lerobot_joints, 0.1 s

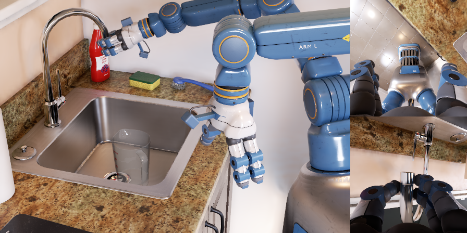R joints 110 43 71 76 4 13 -154, 368 -788 1151, 82 -44 -38, 47 88 0, 20, tips 0 -25 116, 15 18 118, -15 17 118. L joints -37 29 -7 80 -14 82 124, 446 -6 1227, 0 0 -100, 0 -100 0, 115, tips 0 72 116, 15 -71 117, -15 -71 117. Torso joints 226. Camera 920 670 1766, -41 -77 -49, -88 47 0
{"right_j1.pos": 110.0, "right_j2.pos": 43.3, "right_j3.pos": 71.2, "right_j4.pos": 76.5, "right_j5.pos": 3.9, "right_j6.pos": 13.1, "right_j7.pos": -154.0, "right_grip.pos": 17, "right_thumb_x.pos": 0.0, "right_thumb_y.pos": -25.0, "right_thumb_z.pos": 116.4, "right_index_x.pos": 15.3, "right_index_y.pos": 17.8, "right_index_z.pos": 118.3, "right_middle_x.pos": -15.3, "right_middle_y.pos": 17.1, "right_middle_z.pos": 118.0, "left_j1.pos": -37.4, "left_j2.pos": 29.3, "left_j3.pos": -7.0, "left_j4.pos": 80.1, "left_j5.pos": -13.9, "left_j6.pos": 81.7, "left_j7.pos": 124.3, "left_grip.pos": 100, "left_thumb_x.pos": 0.0, "left_thumb_y.pos": 72.0, "left_thumb_z.pos": 115.6, "left_index_x.pos": 15.2, "left_index_y.pos": -70.7, "left_index_z.pos": 117.3, "left_middle_x.pos": -15.2, "left_middle_y.pos": -70.7, "left_middle_z.pos": 117.3, "t1.pos": 226.4}

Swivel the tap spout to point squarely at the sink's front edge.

{"right_j1.pos": 113.8, "right_j2.pos": 38.4, "right_j3.pos": 72.8, "right_j4.pos": 88.8, "right_j5.pos": 6.0, "right_j6.pos": 1.6, "right_j7.pos": -150.6, "right_grip.pos": 13, "right_thumb_x.pos": 0.0, "right_thumb_y.pos": -24.3, "right_thumb_z.pos": 116.0, "right_index_x.pos": 15.3, "right_index_y.pos": 15.8, "right_index_z.pos": 117.3, "right_middle_x.pos": -15.3, "right_middle_y.pos": 9.1, "right_middle_z.pos": 120.0, "left_j1.pos": -37.4, "left_j2.pos": 29.3, "left_j3.pos": -7.0, "left_j4.pos": 80.1, "left_j5.pos": -13.9, "left_j6.pos": 81.6, "left_j7.pos": 124.3, "left_grip.pos": 100, "left_thumb_x.pos": 0.0, "left_thumb_y.pos": 72.0, "left_thumb_z.pos": 115.6, "left_index_x.pos": 15.2, "left_index_y.pos": -70.7, "left_index_z.pos": 117.3, "left_middle_x.pos": -15.2, "left_middle_y.pos": -70.7, "left_middle_z.pos": 117.3, "t1.pos": 226.4}
